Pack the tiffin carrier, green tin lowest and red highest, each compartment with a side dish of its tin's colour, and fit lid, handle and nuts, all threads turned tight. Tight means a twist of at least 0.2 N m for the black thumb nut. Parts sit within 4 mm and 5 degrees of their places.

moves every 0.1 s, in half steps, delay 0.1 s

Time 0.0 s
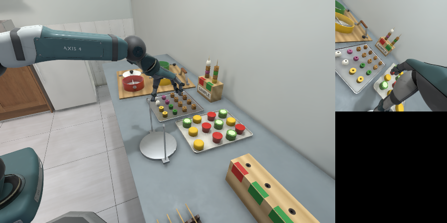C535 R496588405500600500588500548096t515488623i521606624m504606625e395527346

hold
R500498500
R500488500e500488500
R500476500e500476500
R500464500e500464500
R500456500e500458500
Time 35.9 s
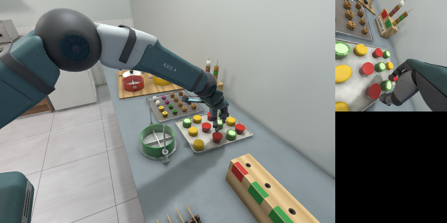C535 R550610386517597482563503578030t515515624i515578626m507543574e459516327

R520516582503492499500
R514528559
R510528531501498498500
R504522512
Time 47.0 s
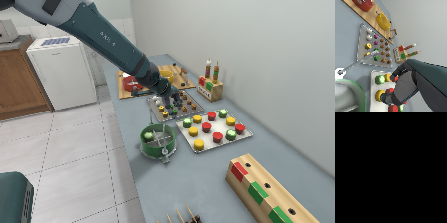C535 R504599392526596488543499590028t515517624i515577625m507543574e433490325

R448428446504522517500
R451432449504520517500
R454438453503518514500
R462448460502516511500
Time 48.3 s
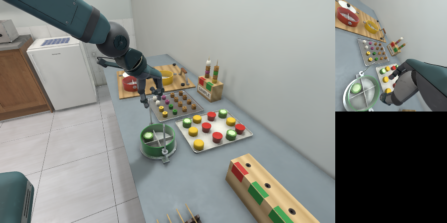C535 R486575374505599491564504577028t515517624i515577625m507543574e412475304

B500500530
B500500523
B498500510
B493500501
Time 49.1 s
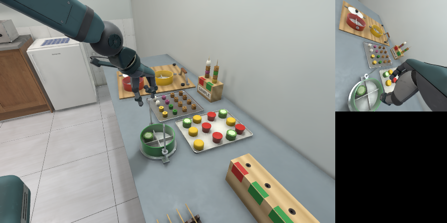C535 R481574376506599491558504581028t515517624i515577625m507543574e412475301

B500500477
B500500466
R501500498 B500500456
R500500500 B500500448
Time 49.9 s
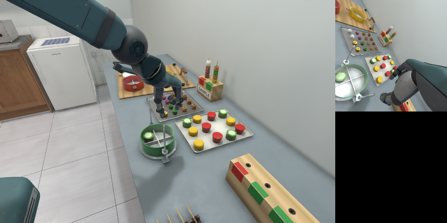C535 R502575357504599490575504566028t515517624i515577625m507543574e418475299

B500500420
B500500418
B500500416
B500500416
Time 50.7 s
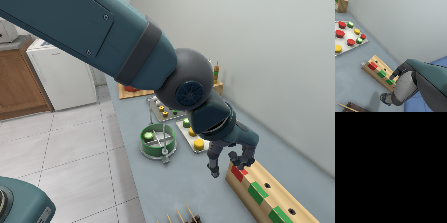C535 R530575303499599489597504525028t515517624i515577625m507543574e429475289

B500500435
B500500442
B500500450
B500500459
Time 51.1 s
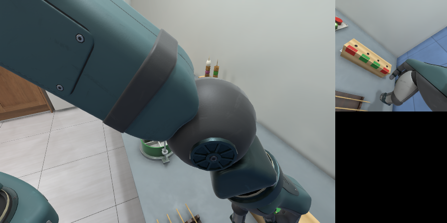C535 R533575278497599490600504506028t515517624i515577625m507543574e432475284

B500500468
R499500502 B500500478
B500500488
R499498502
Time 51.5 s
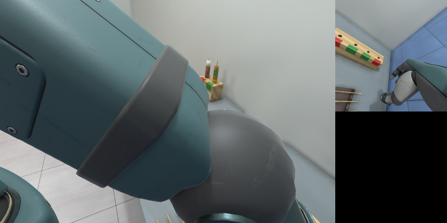C535 R533575265496599490600504496028t515517624i515577625m507543574e433475281

B500500499
B500500498
B500500495
B500500493
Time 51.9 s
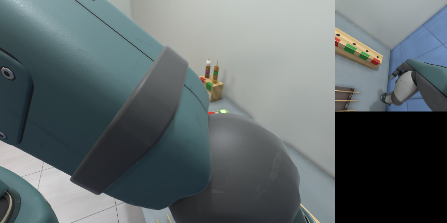C535 R533575264496599490600504495028t515517624i515577625m507543574e433475281

B500500491
B500500490
B500500488
B500500487
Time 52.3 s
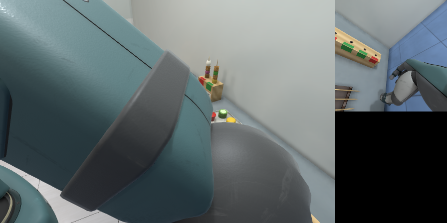C535 R533575261495599490600504492028t515517624i515577625m507543574e433475280

B500500486
B500500485
B500500484
B500500483
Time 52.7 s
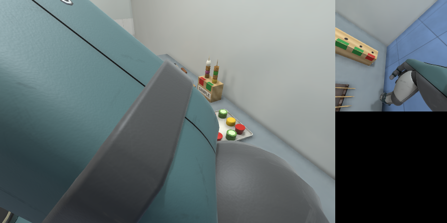C535 R532575256495599491599504488028t515517624i515577625m507543574e433475279

B500500482
B500500482
B500500481
B500500482
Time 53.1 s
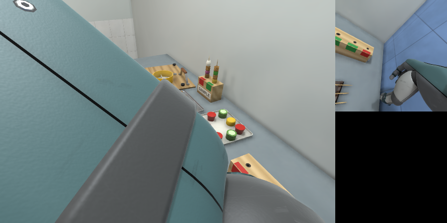C535 R531575249494599491599504483028t515517624i515577625m507543574e433475277

B500500482
B500500482
B500500482
B500500483
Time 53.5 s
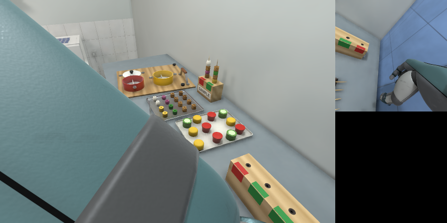C535 R530575242494599491598504478028t515517624i515577625m507543574e434475276

B500500484
B500500485
B500500486
B500500487
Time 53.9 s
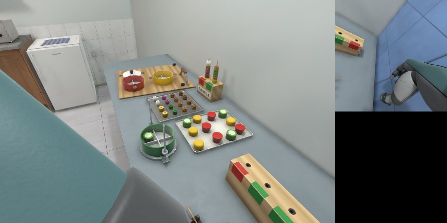C535 R529575236494599492596504474028t515517624i515577625m507543574e434475274

B500500488
B500500490
B500500491
B500500493
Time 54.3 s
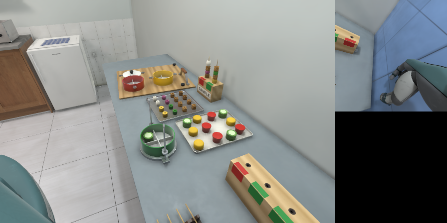C535 R527575232493599492595504470028t515517624i515577625m507543574e434475273

B500500495
B500500497
hold
B500500499
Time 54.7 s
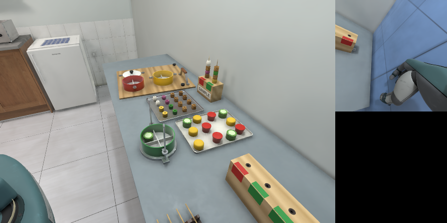C535 R527575230493599492595504469028t515517624i515577625m507543574e434475273

B500500498
B500500496
B500500495
B500500494
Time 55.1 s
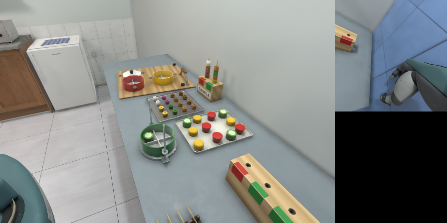C535 R526575229493599492595504468028t515517624i515577625m507543574e434475273

B500500493
B500500491
B500500491
B500500492
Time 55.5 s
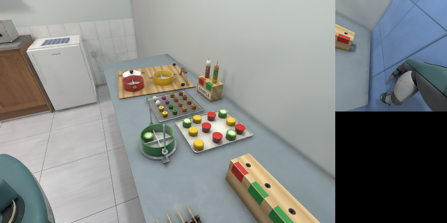C535 R525575227493599492594504466028t515517624i515577625m507543574e434475272

B500500493
B500500493
B500500494
B500500495
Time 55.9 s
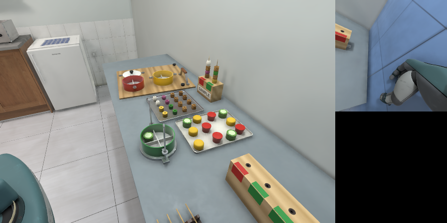C535 R524575224493599492593504464028t515517624i515577625m507543574e434475271

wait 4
Rm499501500
hold
hold
Rm500500501
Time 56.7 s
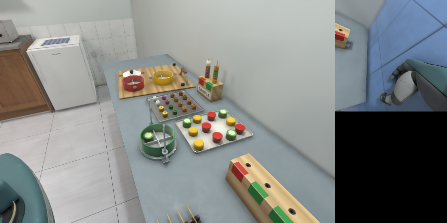C535 R524575223493599492593504463028t515517624i515577625m506544574e434475271

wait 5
Rm501500500
hold
hold
hold
hold
R503500516500496500500
R507500539500492500500
R512500571500484500500m499500500
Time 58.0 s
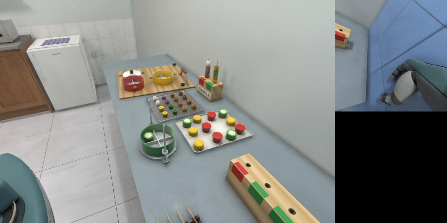C535 R524575224493599492593504464028t515517624i515577625m507543574e434475271

R515500596500478500500
R518500611500474500500
R518500616500472500500
R519500618500472500500
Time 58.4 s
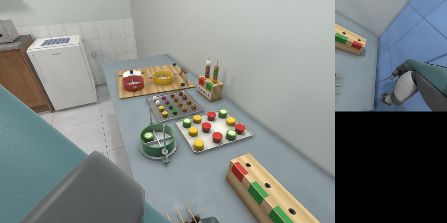C535 R527575241494599490597504478028t515517624i515577625m506543574e432474276

R519500620500470500500
R516500622500470500500
R512500622502470501500
R505500624502472501500
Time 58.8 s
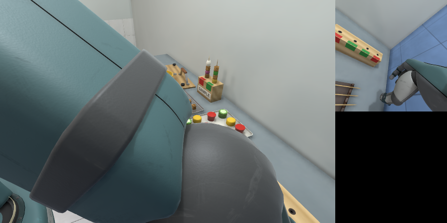C535 R531575264496599488600504499028t515517624i515577625m506543574e430473280

R500500624502470501500
R494500624500470500500
R488500624500470500500
R479500623500470500500
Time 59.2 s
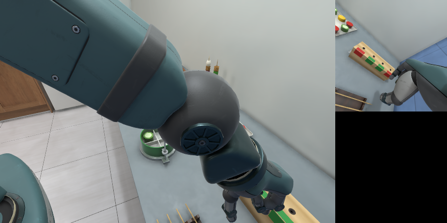C535 R531574288498599487598504520028t515517624i515577625m506543574e430473283

R473502622500470500500
R469502621502470501500
R466500620502472501500
R463500616500470500500
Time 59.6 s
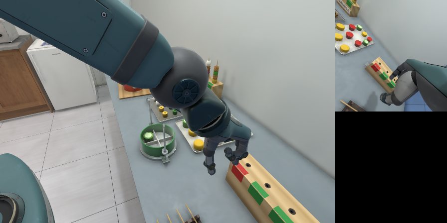C535 R526575312501599487591504540028t515517624i515577625m506543574e429473286

R456500616500470500500
R449500613500470500500
R441500610500470500500
R433500605500470500500
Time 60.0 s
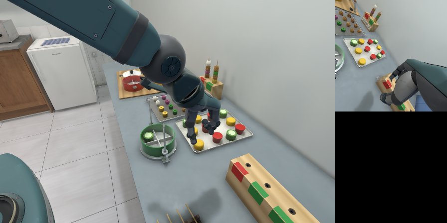C535 R519575334504599487581504559028t515517624i515577625m506543574e428473289

R426500600500472500500
R420500594500472500500
R415500590500470500500
R410502586500470500500
